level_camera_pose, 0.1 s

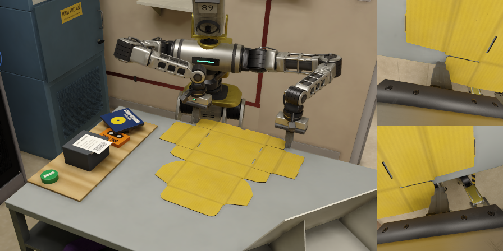R 43 921 1500, -1 100 0, -89 -1 46, 0. L 387 919 1323, 1 100 -1, -89 1 46, 0. Camera 933, 1 54 84, 100 -1 0
R511730625499600500411499546000 L597730581501600499411501546000

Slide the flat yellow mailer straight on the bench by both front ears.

R513730629500600501409500542000 L600730589501600500409501542000
